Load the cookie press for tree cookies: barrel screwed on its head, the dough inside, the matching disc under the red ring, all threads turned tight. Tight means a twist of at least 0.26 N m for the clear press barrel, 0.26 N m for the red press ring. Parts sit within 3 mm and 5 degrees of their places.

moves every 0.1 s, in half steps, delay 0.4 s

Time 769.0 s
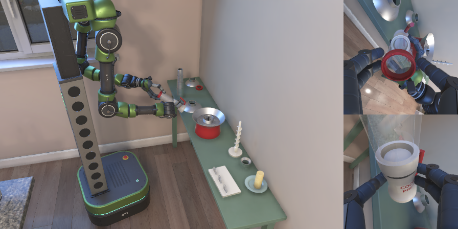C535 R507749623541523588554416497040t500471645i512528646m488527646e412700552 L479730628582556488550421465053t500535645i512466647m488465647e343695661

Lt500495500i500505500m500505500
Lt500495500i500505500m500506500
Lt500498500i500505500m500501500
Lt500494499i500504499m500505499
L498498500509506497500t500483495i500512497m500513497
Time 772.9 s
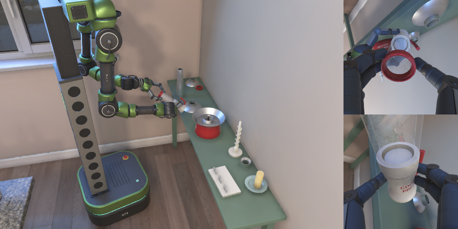C535 R507748623541523588555416497040t500471645i512528646m488527646e412700552 L480730629581557485545456577040t500528645i512471646m488470647e352698667

L496500499550534490500
L496500499532522493500
L498498500517510497500
hold
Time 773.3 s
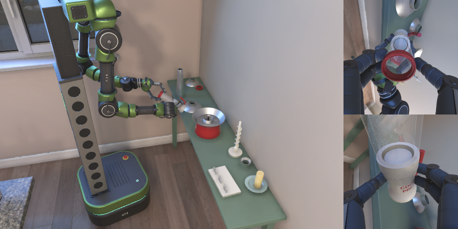C535 R507748623541523588554416496040t500471645i512528646m488527646e412700552 L480730628581557487558421519040t500528645i512471646m488470647e346696666

hold
hold
Lt500475491i500522493m500524492
Lt500488497i500511498m500512498
